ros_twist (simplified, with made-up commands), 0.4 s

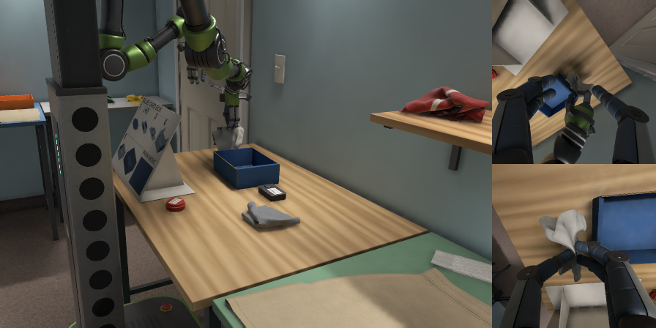R 477 235 156, 0 3 -100, -7 -100 -3, 0, tips 0 -8 142, 12 9 145, -12 8 144. L 376 310 337, 0 0 -100, 76 66 0, 54, tips 0 36 146, 12 -35 147, -12 -35 146. Base. Camera -278 -1198 537, 48 82 -32, 87 -49 3

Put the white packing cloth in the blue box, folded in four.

right_twist: {linear: {x: -0.008, y: -0.083, z: -0.046}, angular: {x: 0.20, y: -0.02, z: -0.01}}
right_gripper: {position: 0.000}
right_thumb: {thumb_x: 0.000, thumb_y: 0.000, thumb_z: 0.000}
right_index: {index_x: 0.000, index_y: 0.000, index_z: 0.000}
right_middle: {middle_x: 0.000, middle_y: 0.000, middle_z: 0.000}
left_twist: {linear: {x: 0.000, y: 0.000, z: 0.000}, angular: {x: 0.00, y: 0.00, z: 0.00}}
left_gripper: {position: 0.055}
left_thumb: {thumb_x: 0.000, thumb_y: 0.000, thumb_z: 0.000}
left_index: {index_x: 0.000, index_y: 0.000, index_z: 0.000}
left_middle: {middle_x: 0.000, middle_y: 0.000, middle_z: 0.000}
cmd_vel: {linear: {x: 0.000, y: 0.000}, angular: {z: 0.000}}
